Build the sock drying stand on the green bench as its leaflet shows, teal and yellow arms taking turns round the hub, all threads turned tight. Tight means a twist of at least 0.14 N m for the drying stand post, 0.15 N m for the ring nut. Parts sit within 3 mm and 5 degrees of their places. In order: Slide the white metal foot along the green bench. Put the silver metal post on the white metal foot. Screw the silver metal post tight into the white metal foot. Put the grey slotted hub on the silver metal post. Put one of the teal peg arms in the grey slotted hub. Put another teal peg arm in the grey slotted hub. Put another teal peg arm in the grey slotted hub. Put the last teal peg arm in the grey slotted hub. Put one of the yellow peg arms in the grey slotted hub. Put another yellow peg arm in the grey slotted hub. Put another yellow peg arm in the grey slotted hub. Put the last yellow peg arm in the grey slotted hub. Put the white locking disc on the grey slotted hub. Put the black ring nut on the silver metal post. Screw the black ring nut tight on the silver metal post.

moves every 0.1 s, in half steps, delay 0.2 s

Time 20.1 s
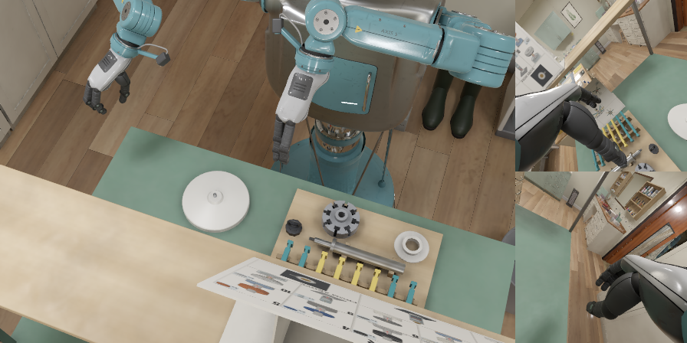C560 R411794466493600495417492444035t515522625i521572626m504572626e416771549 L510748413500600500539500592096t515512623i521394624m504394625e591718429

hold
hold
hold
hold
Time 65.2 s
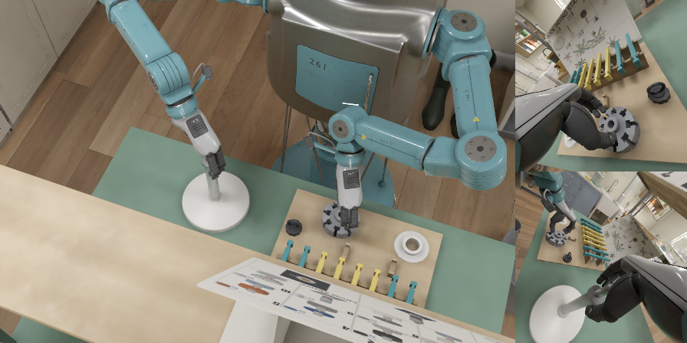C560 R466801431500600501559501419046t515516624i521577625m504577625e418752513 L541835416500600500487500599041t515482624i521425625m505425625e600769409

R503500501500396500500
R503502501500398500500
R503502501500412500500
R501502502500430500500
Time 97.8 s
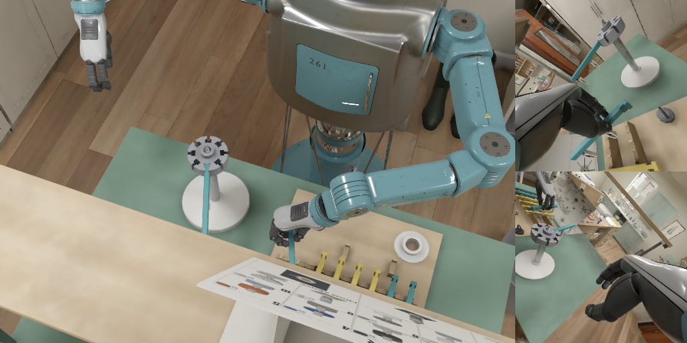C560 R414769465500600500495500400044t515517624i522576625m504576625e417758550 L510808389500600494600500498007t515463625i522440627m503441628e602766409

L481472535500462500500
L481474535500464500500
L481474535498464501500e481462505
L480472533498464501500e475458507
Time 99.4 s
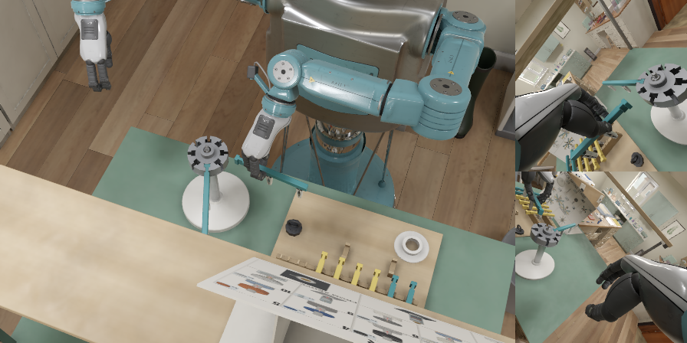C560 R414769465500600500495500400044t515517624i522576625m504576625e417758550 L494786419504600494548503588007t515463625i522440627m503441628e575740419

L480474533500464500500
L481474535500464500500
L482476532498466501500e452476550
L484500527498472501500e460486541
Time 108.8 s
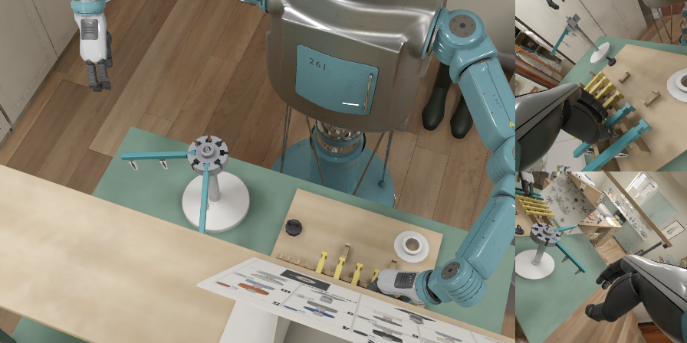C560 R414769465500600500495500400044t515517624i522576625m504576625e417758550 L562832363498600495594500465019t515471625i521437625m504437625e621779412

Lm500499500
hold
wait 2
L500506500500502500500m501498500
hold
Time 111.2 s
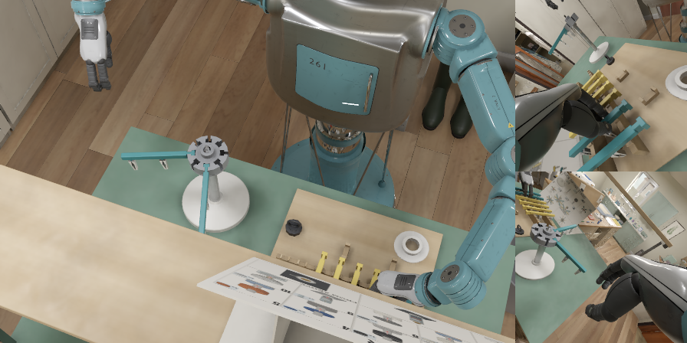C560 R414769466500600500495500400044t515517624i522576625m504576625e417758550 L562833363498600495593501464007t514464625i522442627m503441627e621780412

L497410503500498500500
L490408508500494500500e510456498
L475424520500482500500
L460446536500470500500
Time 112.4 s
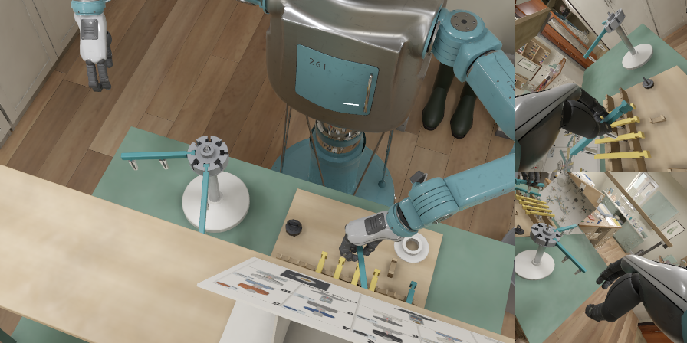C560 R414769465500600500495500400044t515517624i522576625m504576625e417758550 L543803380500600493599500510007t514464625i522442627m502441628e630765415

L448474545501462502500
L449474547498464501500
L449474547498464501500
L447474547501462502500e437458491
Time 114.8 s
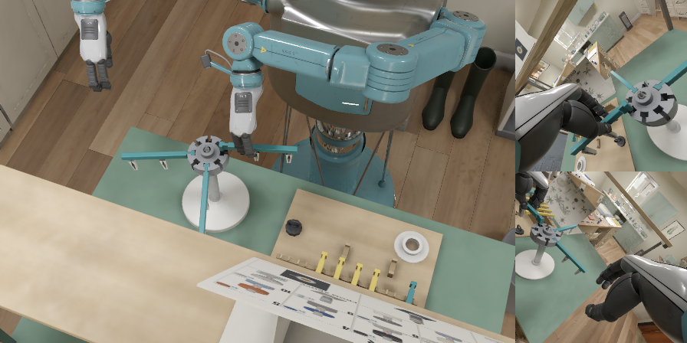C560 R414769465500600500495500400044t515517624i522576625m504576625e417758550 L487787431508599494505506600007t514464625i522442627m502441628e554735435

L498506501493494498500
L499514503486488497500
L499516503488492496500
L501514502
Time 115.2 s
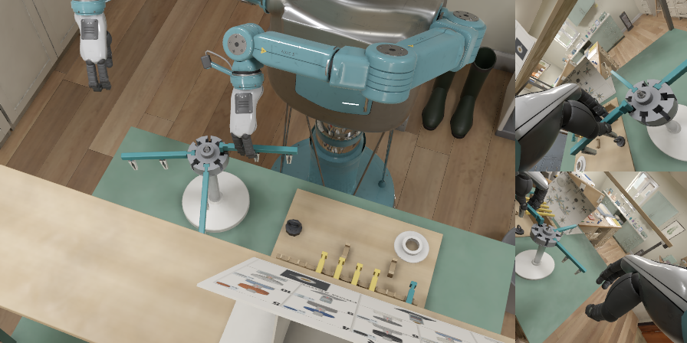C560 R414769465500600500495500400044t515517624i522576625m504576625e417758550 L487788431508599492503508600007t514464625i522442627m502441628e553735436

hold
L500504500
hold
hold
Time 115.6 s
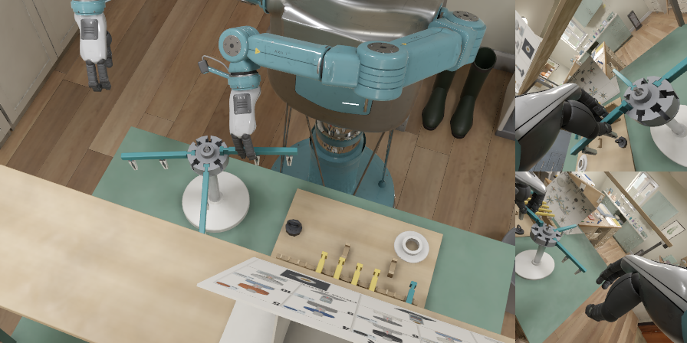C560 R414769465500600500495500400044t515517624i522576625m504576625e417758550 L487790431510599487500513599007t514464625i522442627m502441628e550736438

L500510500
L500520500502498499500
L500524500
L500520500502500499500
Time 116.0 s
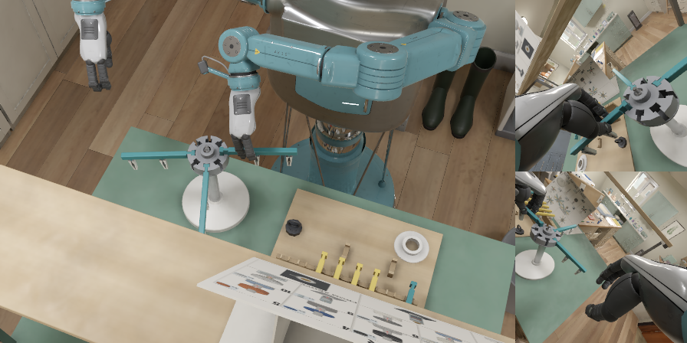C560 R414769465500600500495500400044t515517624i522576625m504576625e417758550 L487791431510599487500513599007t514464625i522442627m502441628e550737438

L501512502e500512494
Le500512494
hold
hold
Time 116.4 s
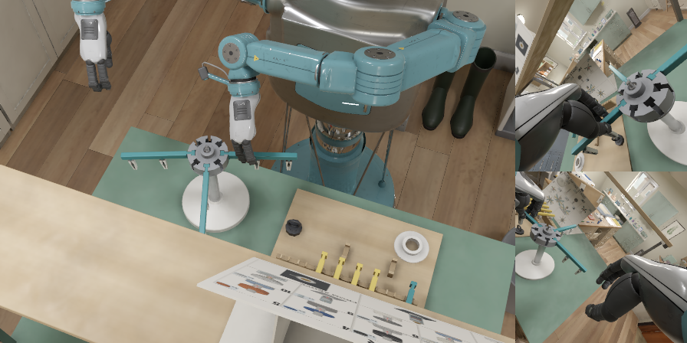C560 R414769465500600500495500400044t515517624i522576625m504576625e417758550 L487795431511599488500512599007t513464625i522442627m502441628e549739437

hold
L501502491500510500500t499498499i500504499m500503499
L500502483500522500500t500499500i500501500m500501500e523506475
L498500477500532500500t500501500i500499500m500499500e532512465
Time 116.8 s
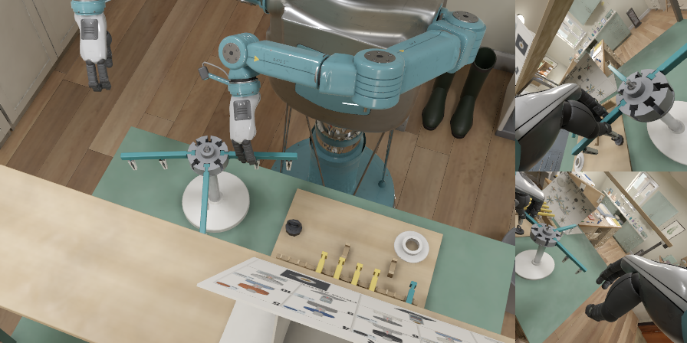C560 R414769465500600500495500400044t515517624i522576625m504576625e417758550 L487795431511599488500512599007t513464625i522442627m502441628e549740436

L497500474500538500500i500498500m500498500
L494500472500538500500t500501500i500497500m500497500e534512466
L492500473500538500500t500502500i500497500m500497500e537522463
L490500474500538500500t500505499i499493499m500495499e536524465
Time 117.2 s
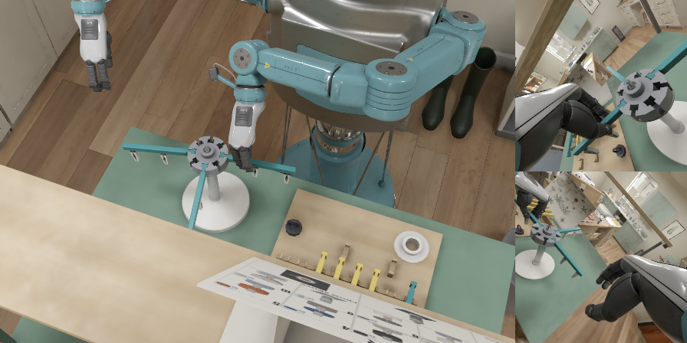C560 R414769465500600500495500400044t515517624i522576625m504576625e417758550 L487796427508599486521512597011t513466626i522441627m502439628e555742430

L488500474500538500500t501505499i499495498m501497498e535514472
L485500478500538500500t501503499i499497498m501499498e534508477
L485500478500538500500i500500499m501501499e535506479
L483500478501538502500t501500500i500501500
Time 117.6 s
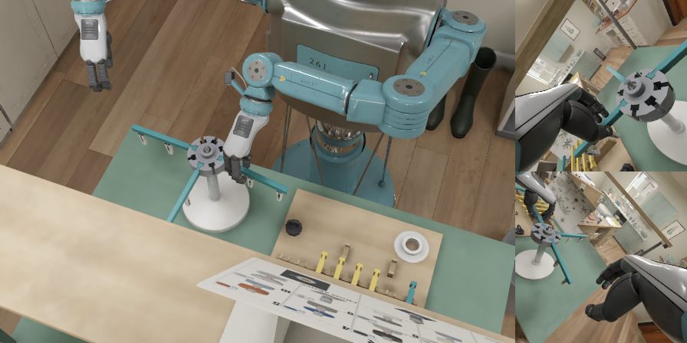C560 R414769465500600500495500400044t515517624i522576625m504576625e417758550 L484795421504599485547512587019t513470625i521436626m502435627e562746423

L482500479501538502500t501499500
L480500482500540500500i500501500
L480500482500540500500
L479500484500538500500
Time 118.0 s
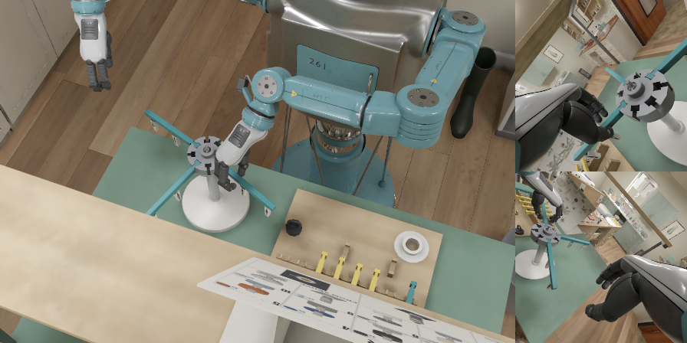C560 R414769465500600500495500400044t515517624i522576625m504576625e417758550 L480795416499599484573512568020t515471625i521436626m503436626e569749418

L477500485502538499500
L474500488503538501500
L475500490501538502500
L475500490498538501500
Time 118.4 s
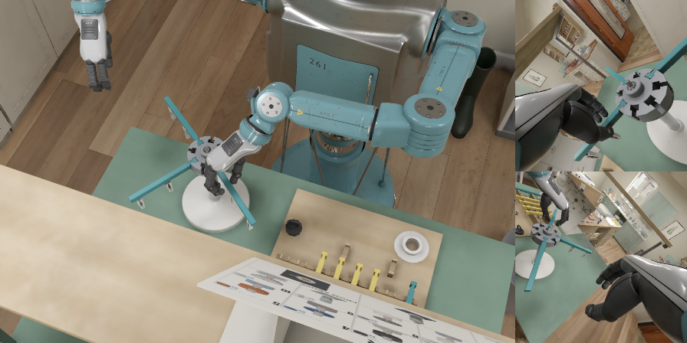C560 R414769465500600500495500400044t515517624i522576625m504576625e417758550 L476795413496599485587511547019t515470625i521436626m503436626e571751417

L474502493500538500500
L473500495500540500500
L473500497500538500500
L476500498501534502500
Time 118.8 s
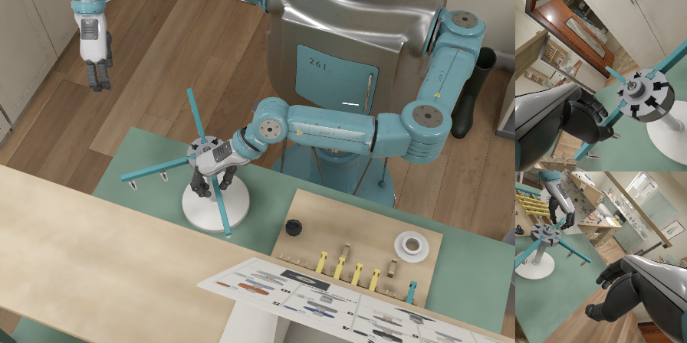C560 R414769465500600500495500400044t515517624i522576625m504576625e417758550 L470795411491599487597511521019t515470625i521436626m503436626e570756417

L481500501501528502500
L489500500498516501500
hold
hold
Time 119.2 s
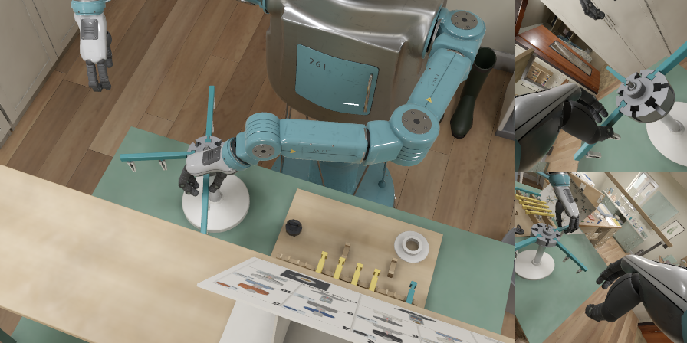C560 R414769465500600500495500400044t515517624i522576625m504576625e417758550 L465795411488599491599512496019t515470625i521436626m503436626e565761418

L500500500500500500500
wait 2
L509474501e510476498
L523452498500502500500e517468494
L551470481501504497500e544488482
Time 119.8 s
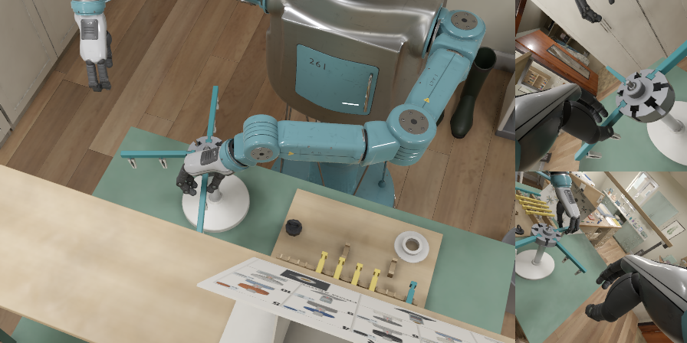C560 R414769465500600500495500400044t515517624i522576625m504576625e417758550 L464795411488599490599512494019t515470625i521436626m503436626e564761419

L575506466501506497500e565510469
L588524457501506497500
L590528456500508496500
L590530456502508495500
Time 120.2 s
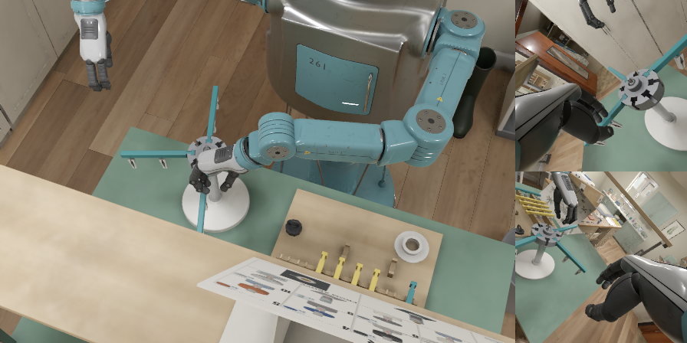C560 R414769466500600500495500400044t515517624i522576625m504576625e417758550 L474791408488599491599511491019t515470625i521436626m503436626e573758415

L588530457502508495500
L590530456500508496500e578520491
L590528456501508497500
L590528456503508497500
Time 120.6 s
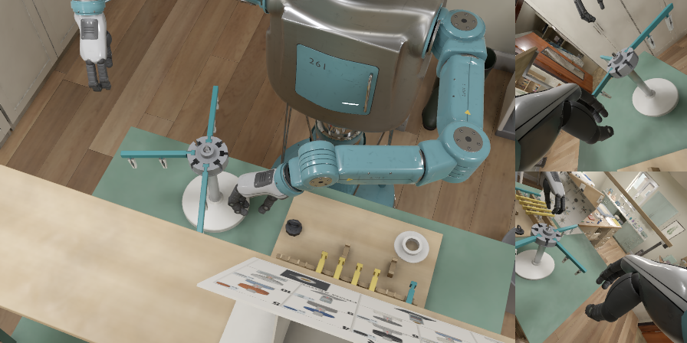C560 R414769465500600500495500400044t515517624i522576625m504576625e417758550 L496797397491599492599508485019t515470625i521436626m503436626e594765409

L590530456502506495500
L590528456500506496500
L590528456500508496500
L590528456500508496500e550510507
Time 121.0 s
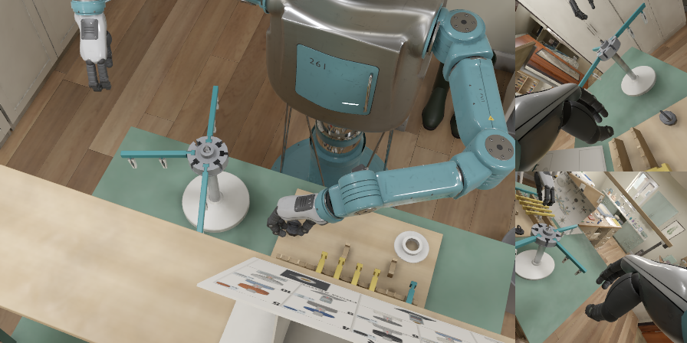C560 R414769465500600500495500400044t515517624i522576625m504576625e417758550 L513803388492599493598507480019t515470625i521436626m503436626e605769409

L590530454500508496500e546508509
L588530455501508497500e540510509
L590530456501506497500
L590528456500506496500
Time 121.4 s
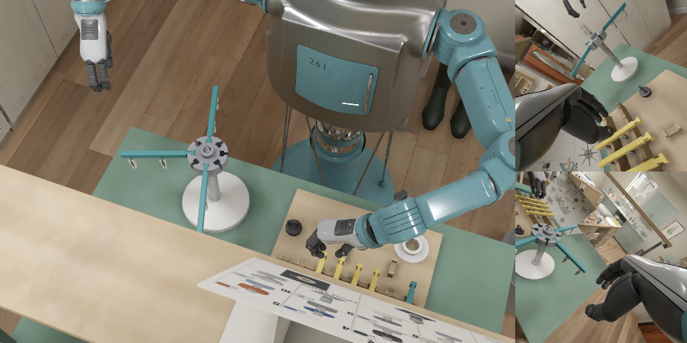C560 R414769465500600500495500400044t515517624i522576625m504576625e417758550 L532809379494600493597504475019t515470625i521436626m503436626e617772411

L590528456500508496500
L588528457500508496500
L588530457500506496500
L579534460500506496500
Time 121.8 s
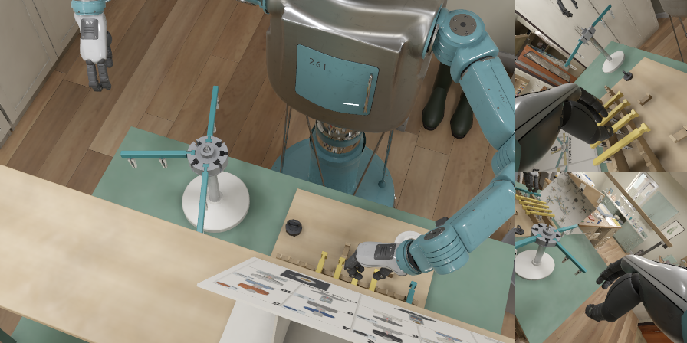C560 R414769465500600500495500400044t515517624i522576625m504576625e417758550 L552815369495600494595503469019t515470625i521436626m503436626e623775413

L567540467500506496500
L541546478e490508497
L517546489e493508498
L503530497
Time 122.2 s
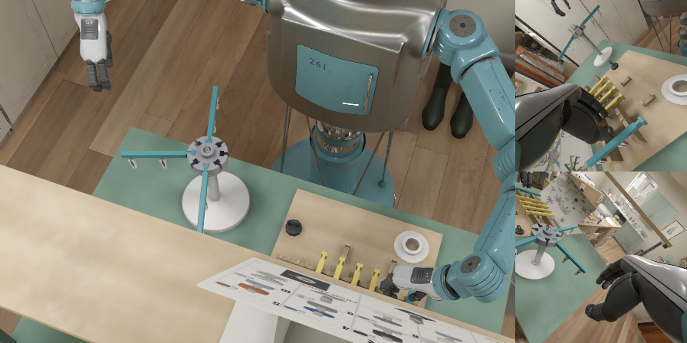C560 R414769465500600500495500400044t515517624i522576625m504576625e417758550 L570824360498600495594500465019t515470625i521436626m503436626e623778413

hold
hold
hold
L502508499
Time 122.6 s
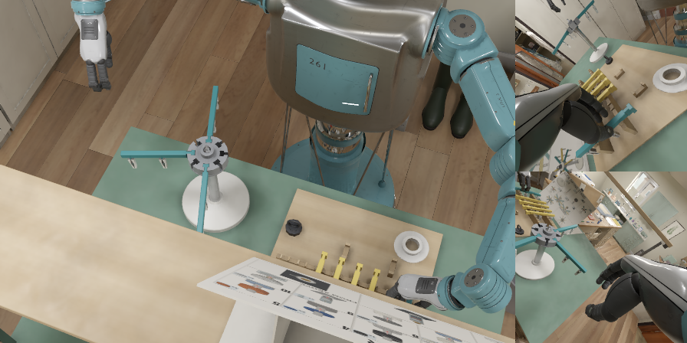C560 R414769465500600500495500400044t515517624i522576625m504576625e417758550 L571829359498600495593500464019t515470625i521436626m503436626e623779413

L502518499
L500520500
L499516498
L499510498
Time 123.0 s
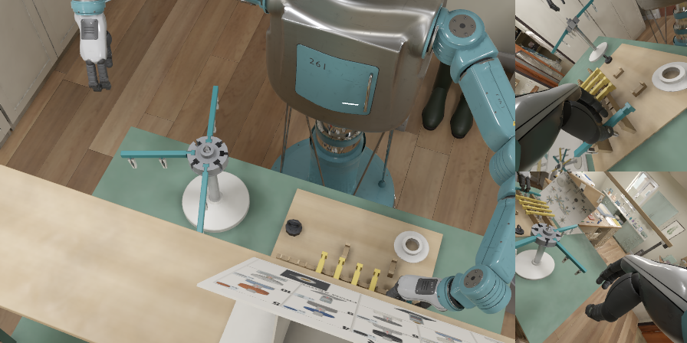C560 R414769465500600500495500400044t515517624i522576625m504576625e417758550 L571831359498600495594500465019t515470625i521436626m503436626e623779413

L500504500
hold
hold
Lt501492500i500505500m501506500
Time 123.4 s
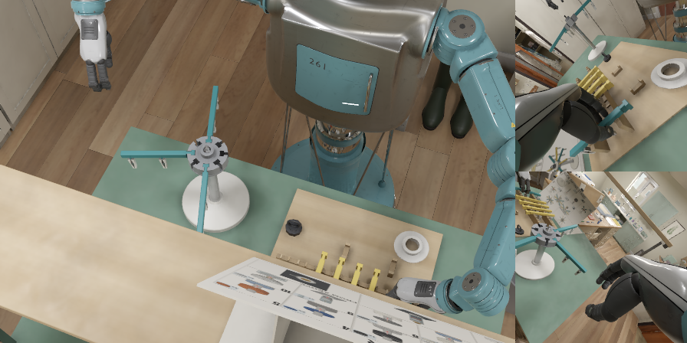C560 R414769465500600500495500400044t515517624i522576625m504576625e417758550 L571833359498600495594500465019t515470625i521436626m503436626e622780413

Lm500505501
Lt501492500i500505500m500505500
Lt500495500i500505500m500506499
Lt500491498m500507498
Lt500487497i500505500
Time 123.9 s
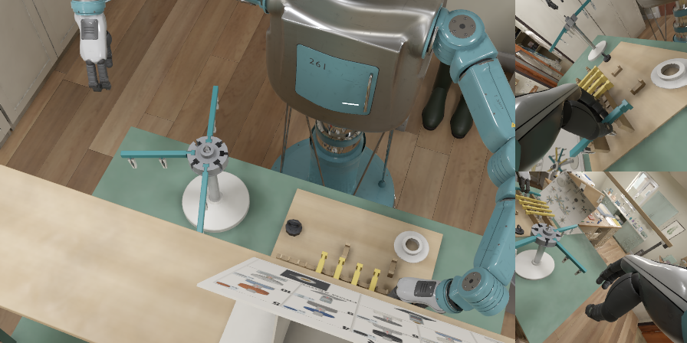C560 R414769465500600500495500400044t515517624i522576625m504576625e417758550 L571833359498600495594500465010t516465625i521440626m504440627e622780413

Lt500486496
Lt500485496i500506499
Lt499487496m501506498
Lt498488496
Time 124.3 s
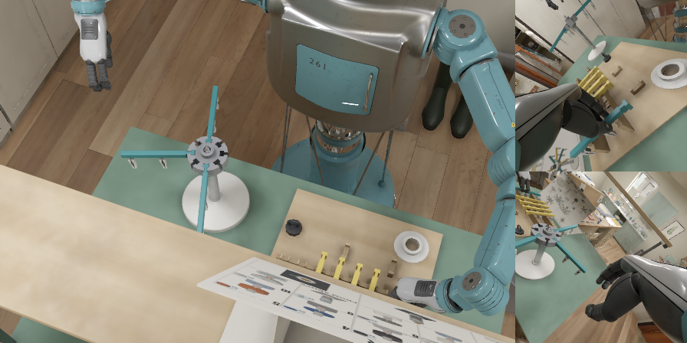C560 R414769465500600500495500400044t515517624i522576625m504576625e417758550 L571833359498600495594500465007t515464626i522441627m503441627e622780413

hold
hold
L500470500
L500434500
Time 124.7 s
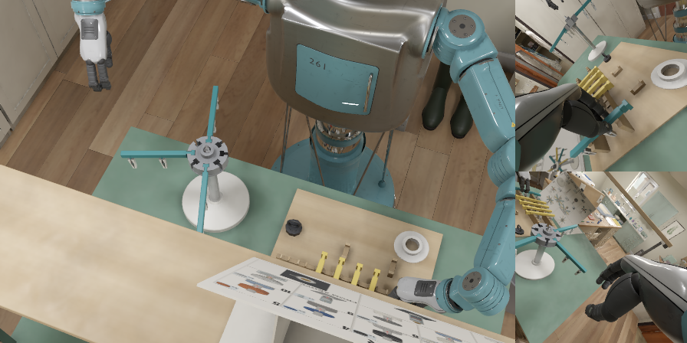C560 R414769465500600500495500400044t515517624i522576625m504576625e417758550 L571833359498600495594500465007t515463625i522441627m504441627e622780413

L498410501
L492408507500496500500
L472424521500482500500
L454446538501470502500e544480516
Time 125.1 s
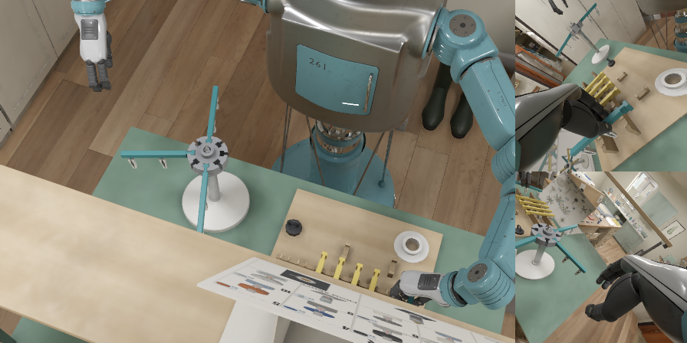C560 R414769465500600500495500400044t515517624i522576625m504576625e417758550 L571819359498600495594500465007t514463625i522441627m504441628e624774413

L447462547501466502500
L443472549501464502500
L440474550501464502500
L441476549501462502500
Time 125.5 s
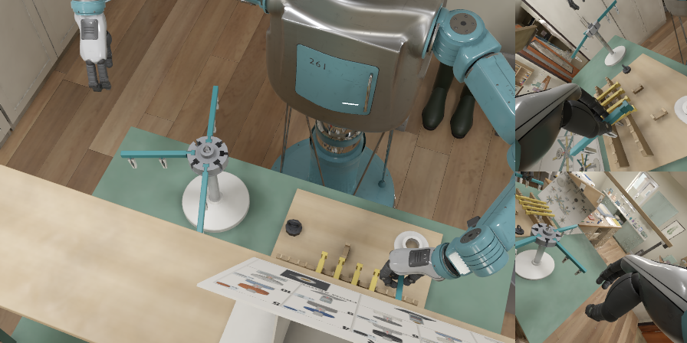C560 R414769465500600500495500400044t515517624i522576625m504576625e417758550 L563808366499600494598500482007t514463625i522441627m504441628e631771415

L441474549499462503500
L441474549499462503500
L441474549501464502500e490474495
L441474549501464502500
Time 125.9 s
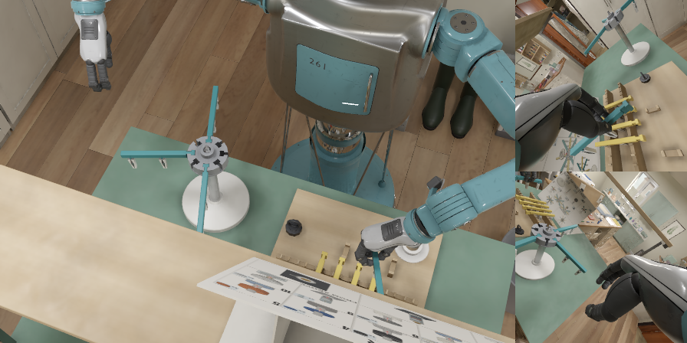C560 R414769465500600500495500400044t515517624i522576625m504576625e417758550 L550803377500600493600500510007t514463625i522441627m504441628e634768416

L441474549501462502500
L441476549501462502500
L441474549499464503500
L441474549499464503500
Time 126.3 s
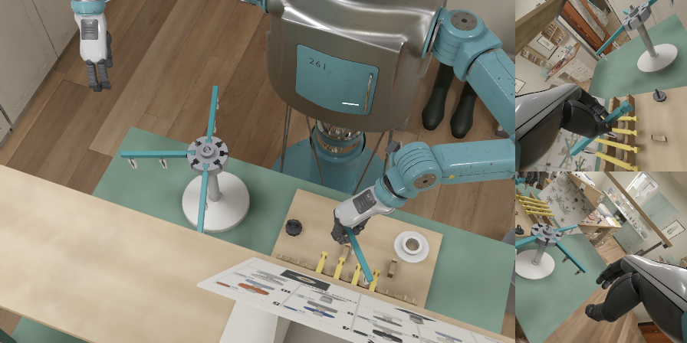C560 R414769465500600500495500400044t515517624i522576625m504576625e417758550 L538798387501600493593501536007t514463625i522441627m504441628e629763414

L441476549501462502500
L441476547501462502500e417460490
L441474547500462500500
L441474549498462501500
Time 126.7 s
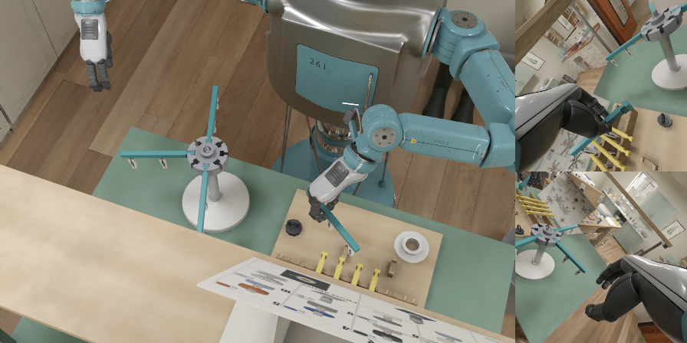C560 R414769465500600500495500400044t515517624i522576625m504576625e417758550 L526792398502600493580503560007t514463625i522441627m504441628e616757411

L441476549498464501500
L441474549501464502500
L441474549501462502500
L441474549498462501500e402458534
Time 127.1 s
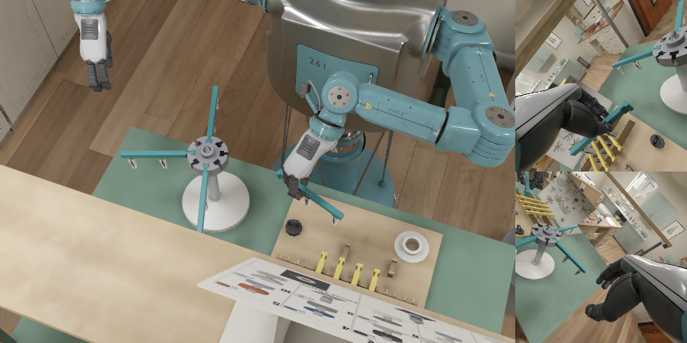C560 R414769465500600500495500400044t515517624i522576625m504576625e417758550 L513787408503600493560503580007t514463625i522441627m504441628e597749411

L441476549498464501500e407446547
L441474549500464500500e414434562
L441474549500464500500e416438572
L445478546498464501500e420458572
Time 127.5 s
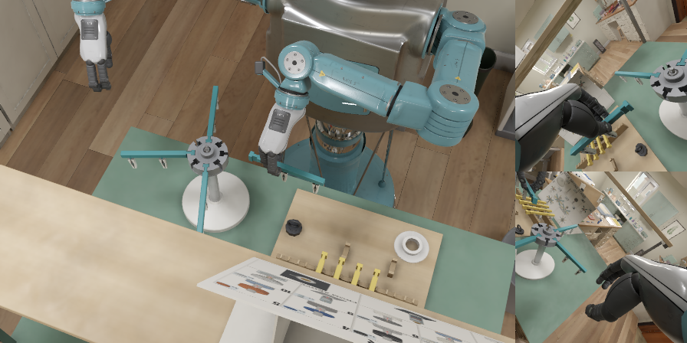C560 R414769465500600500495500400044t515517624i522576625m504576625e417758550 L501781419504600494536504593007t514463625i522441627m504441628e576740419

L456502537499472503500e434488552
L469528526499480503500
L483544513
L495550504
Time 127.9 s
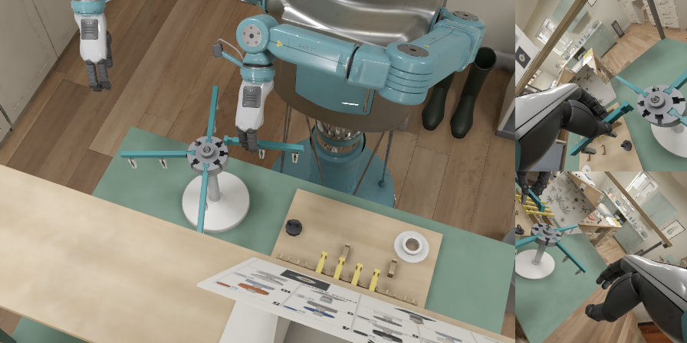C560 R414769466500600500495500400044t515517624i522576625m504576625e417758550 L490778429505600495512504599007t514463625i522441627m504441628e560731433

L500534500500500500500
hold
hold
hold
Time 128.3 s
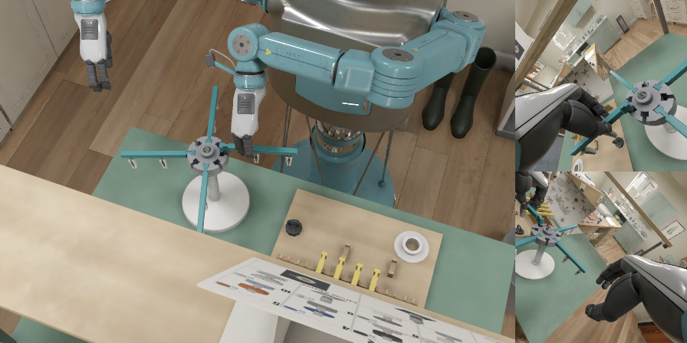C560 R414769465500600500495500400044t515517624i522576625m504576625e417758550 L487787430505600495507505600007t514463625i522441627m504441628e556736433

L501508502496496500500
L500516504491490499500
L500518504
L498514501
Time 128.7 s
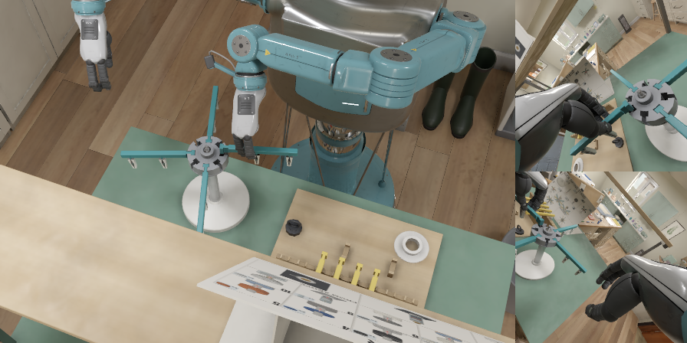C560 R414769465500600500495500400044t515517624i522576625m504576625e417758550 L488788431505600493505507600007t514463625i522441627m504441628e555736433

hold
L500502500
hold
hold
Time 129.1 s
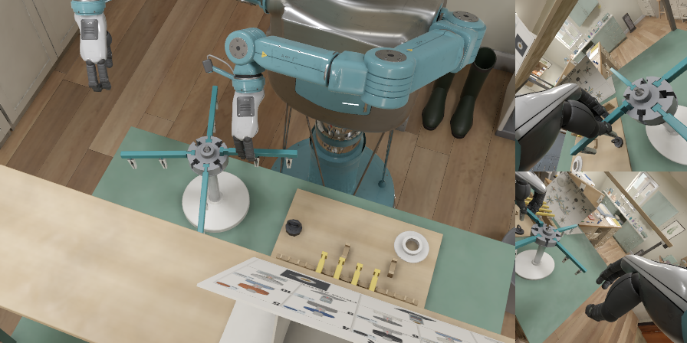C560 R414769465500600500495500400044t515517624i522576625m504576625e417758550 L487790431506599491503509600007t514463625i522441627m504441628e553737434

L500510500
L500520500499500498500
L500524500
L500520500
